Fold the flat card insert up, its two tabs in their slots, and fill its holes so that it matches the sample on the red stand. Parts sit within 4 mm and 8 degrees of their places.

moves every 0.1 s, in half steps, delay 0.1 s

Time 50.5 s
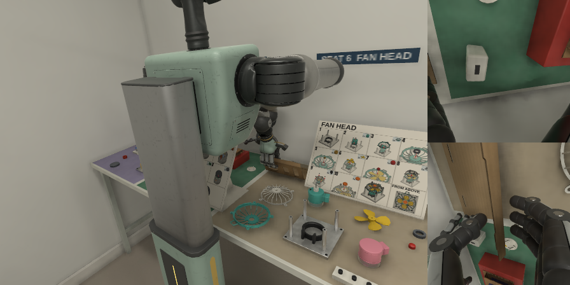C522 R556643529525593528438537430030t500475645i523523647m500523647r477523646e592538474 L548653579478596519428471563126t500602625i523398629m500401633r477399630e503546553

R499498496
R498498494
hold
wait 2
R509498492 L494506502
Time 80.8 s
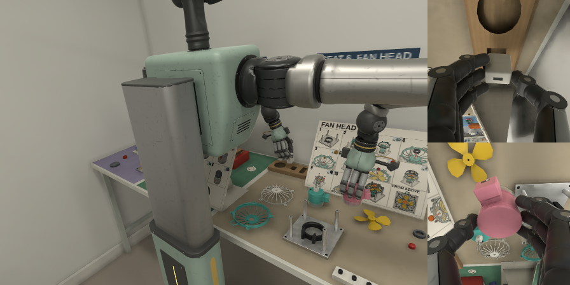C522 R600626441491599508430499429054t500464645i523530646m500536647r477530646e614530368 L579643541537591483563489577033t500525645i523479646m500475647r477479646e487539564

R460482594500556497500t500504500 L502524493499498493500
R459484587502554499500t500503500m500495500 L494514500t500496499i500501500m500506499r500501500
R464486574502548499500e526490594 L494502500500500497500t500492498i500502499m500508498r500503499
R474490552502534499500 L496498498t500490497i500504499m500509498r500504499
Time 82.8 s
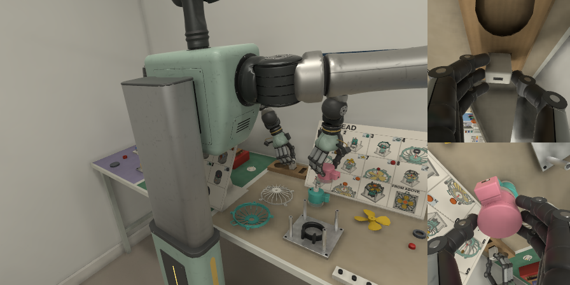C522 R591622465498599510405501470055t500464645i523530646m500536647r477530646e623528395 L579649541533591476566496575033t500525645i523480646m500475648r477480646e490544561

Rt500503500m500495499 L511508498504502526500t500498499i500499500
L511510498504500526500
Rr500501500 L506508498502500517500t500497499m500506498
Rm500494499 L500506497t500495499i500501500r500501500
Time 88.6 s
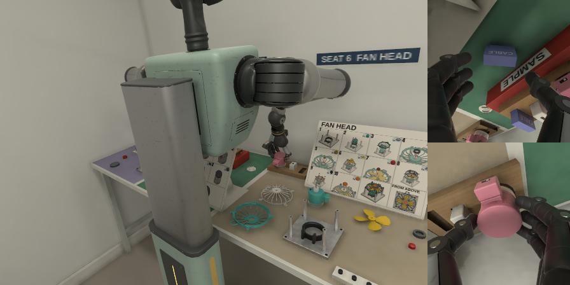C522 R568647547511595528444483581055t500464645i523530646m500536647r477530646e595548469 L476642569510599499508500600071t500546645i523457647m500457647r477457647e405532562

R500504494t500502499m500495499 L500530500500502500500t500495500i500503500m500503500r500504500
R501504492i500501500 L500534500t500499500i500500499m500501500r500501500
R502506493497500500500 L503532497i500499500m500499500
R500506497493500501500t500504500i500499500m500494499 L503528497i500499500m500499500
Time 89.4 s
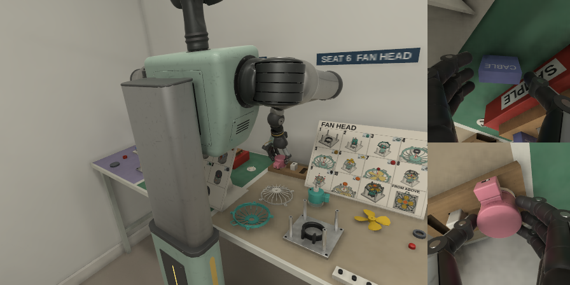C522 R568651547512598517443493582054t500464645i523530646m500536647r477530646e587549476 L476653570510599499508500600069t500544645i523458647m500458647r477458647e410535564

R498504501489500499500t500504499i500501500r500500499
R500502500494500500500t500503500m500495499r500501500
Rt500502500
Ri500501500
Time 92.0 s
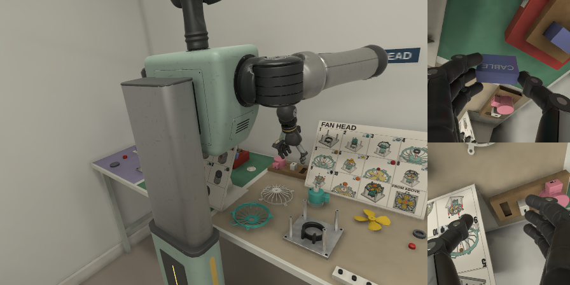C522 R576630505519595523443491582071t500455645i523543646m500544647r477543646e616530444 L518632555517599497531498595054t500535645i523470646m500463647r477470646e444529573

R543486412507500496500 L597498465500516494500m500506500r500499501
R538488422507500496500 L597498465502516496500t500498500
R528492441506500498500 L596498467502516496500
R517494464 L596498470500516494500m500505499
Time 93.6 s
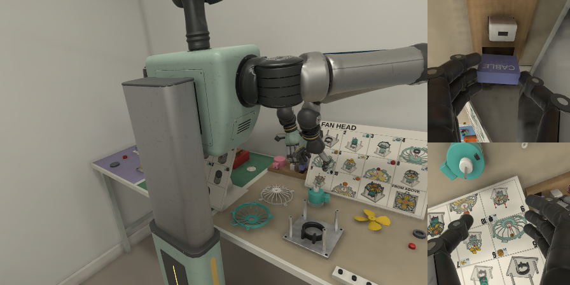C522 R587627484522593531443487581071t500455645i523543646m500544647r477543646e623530418 L589645531530595491563488577054t500536645i523469646m500464647r477469647e502542554

hold
hold
hold
hold
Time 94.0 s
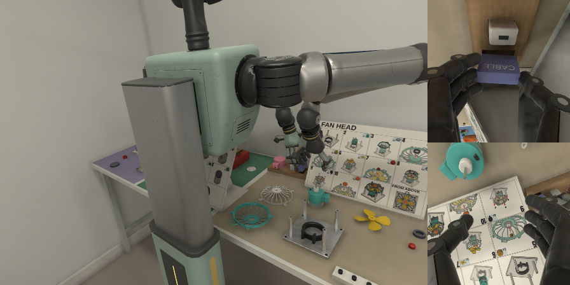C522 R587627484522593531443487581071t500455645i523543646m500544647r477543646e623530418 L589645531530595491563487577054t500536645i523469646m500464647r477470646e502542554

R496498501
R494500502 L493498501
hold
L496498501
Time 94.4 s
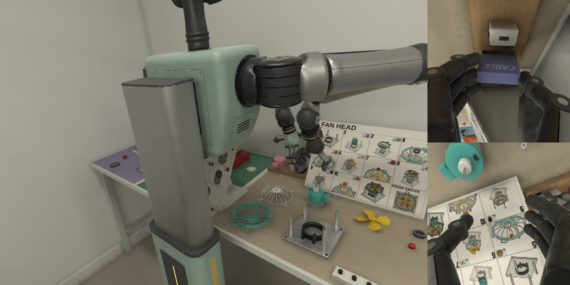C522 R587627484522593531443487581071t500455645i523543646m500544647r477543646e623530419 L588645532530595491563487577054t500536645i523469646m500464647r477470646e501542555

hold
hold
L500502500495500494500
L500506500491500489500
L497508503
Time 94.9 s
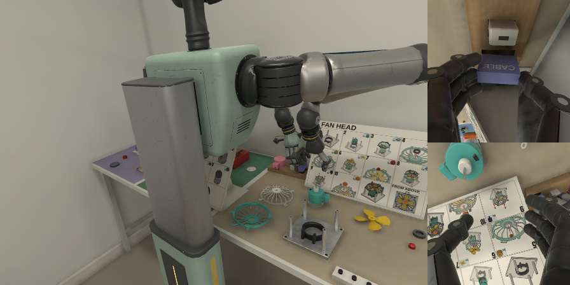C522 R587627484522593531443487581071t500455645i523543646m500544647r477543646e623530419 L588646532534593488562488577054t500536645i523469646m500464647r477470646e499544556

L496506501
L496506498
L495504497
L494502500500500503500
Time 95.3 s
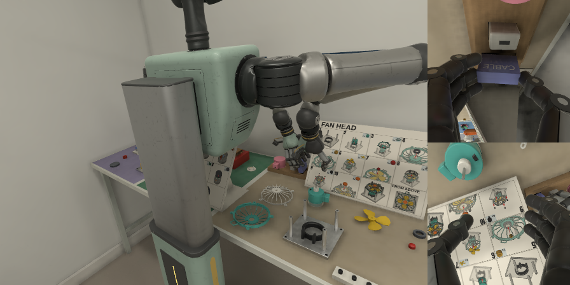C522 R587627484522593531443487581071t500455645i523543646m500544647r477543646e623530419 L588647532534593487562488577054t500536645i523469646m500464647r477470646e498545556

L494502500500500506500
L502504499502502514500
L509506498503502524500
L513510497502500527500
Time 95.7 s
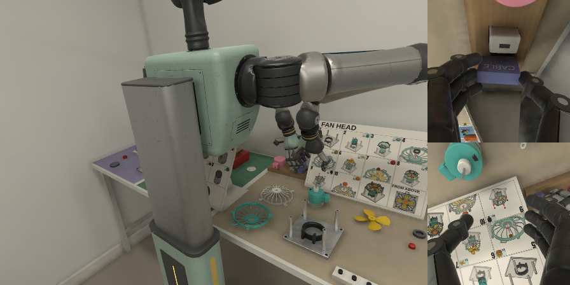C522 R586627484522593531443487581071t500455645i523543646m500544647r477543646e623530419 L589649532524596488564494577054t500536645i523469646m500464647r477470646e506544551

L513512497503500524500
L507508496502500517500
L499506498
L494506500
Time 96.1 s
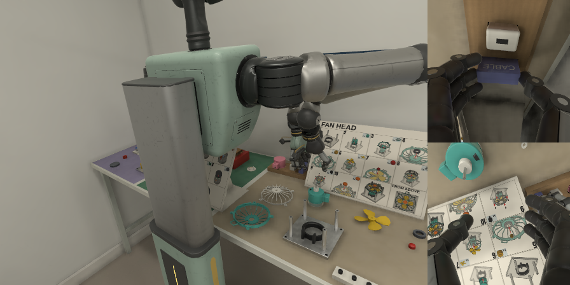C522 R587627484522593531443487581071t500455645i523543646m500544647r477543646e623530419 L591651531511599489564502577054t500536645i523469646m500464647r477470646e515545540

L496504501
hold
hold
hold
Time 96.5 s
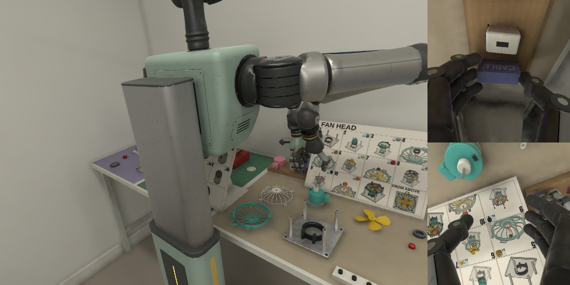C522 R587627484522593531443487581071t500455645i523543646m500544647r477543646e623530419 L591652531511599489564501577054t500536645i523469646m500464647r477470646e516546540

hold
L497500500t500497500m500504500
Lt500499500m500501500
L496498498t500501500m500499500
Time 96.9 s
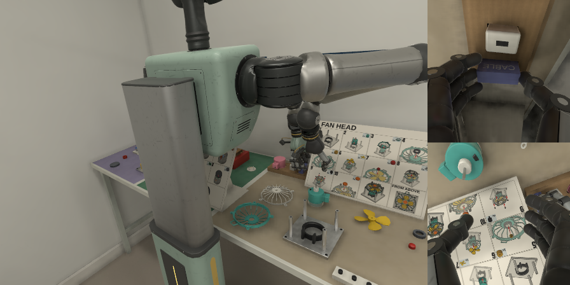C522 R587627484522593531443487581071t500455645i523543646m500544647r477543646e623530419 L591652531512599489564501577055t500536645i523469646m500464647r477470646e516546540

L497494500i500499500r500499500
L496484501t500501500i500498500m500499500r500498500
L493470501t500502500m500499500
L482450507503500497500t500504500i500496500m500497500r500496500
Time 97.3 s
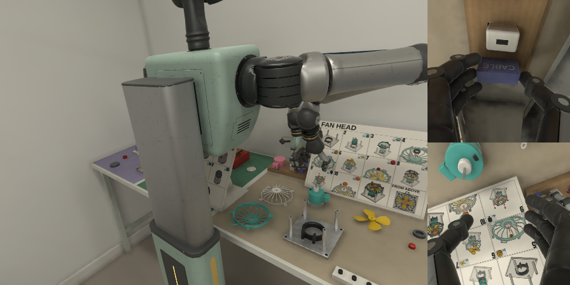C522 R587627484522593531443487581071t500455645i523543646m500544647r477543646e623530419 L590649531512599489564501577058t500538645i523468646m500462647r477469646e515544541

L468434515506500495500t500507500i500491500m500494500r500491500
L440436529512500492500i500490500r500490501e439446567
L418448534516498491500t500504500
L407460539518498490500m500499500
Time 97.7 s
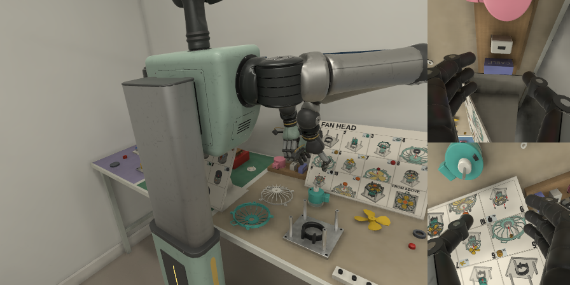C522 R587627484522593531443487581071t500455645i523543646m500544647r477543646e623530419 L579637537517598498563491577069t500543645i523459647m500457647r477460647e502533555

L402468540519498489500r500498500
L402474540519498489500
L402478540518500490500
L410480536516500491500
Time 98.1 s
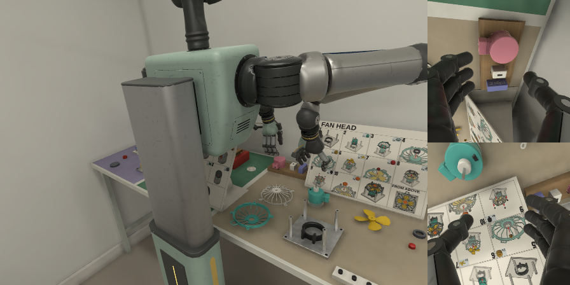C522 R587627484522593531443487581071t500455645i523543646m500544647r477543646e623530419 L559630547526596512561474575069t500544645i523458646m500457647r477458647e480528568

L418482534516498491500e425480523
L442486524513498494500
L465492515507500496500
L484498506
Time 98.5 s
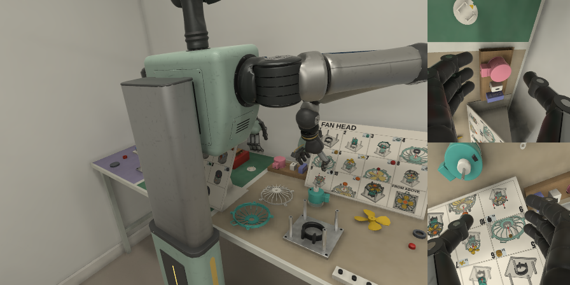C522 R586627484522593531443487581071t500455645i523543646m500544647r477543646e623530419 L545627553531593521558464573069t500544645i523458646m500457647r477458647e467525572

L494498500
hold
hold
hold
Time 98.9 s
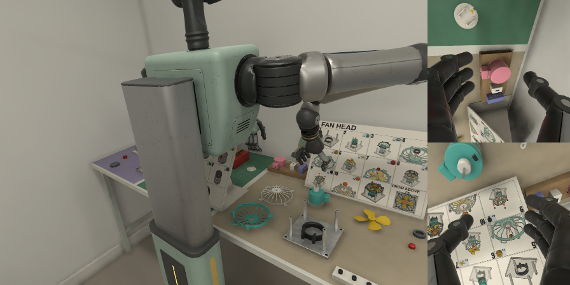C522 R587627484522593531443487581071t500455645i523543646m500544647r477543646e623530419 L545627553531593521559464573069t500544645i523458646m500457647r477458647e466525572

hold
hold
hold
hold
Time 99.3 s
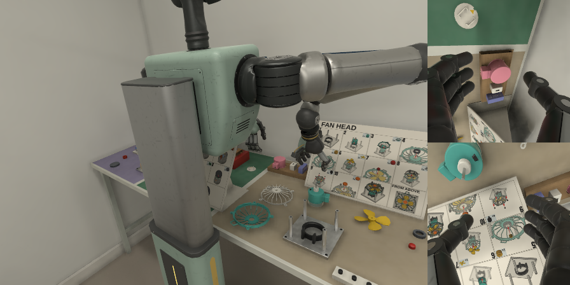C522 R586627484522593531443487581071t500455645i523543646m500544647r477543646e623530419 L545627553531593521559464573069t500544645i523458646m500457647r477458647e466525572

hold
hold
hold
hold
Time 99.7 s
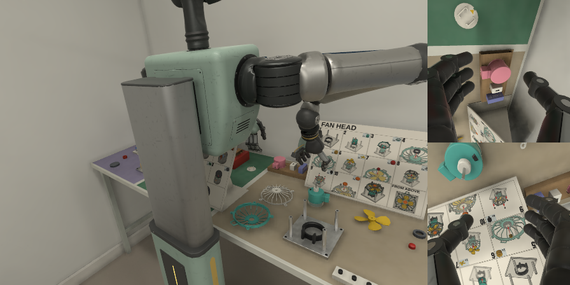C522 R587627484522593531443487581071t500455645i523543646m500544647r477543646e623530419 L545627553531593521559464573069t500544645i523458646m500457647r477458647e466525572

done
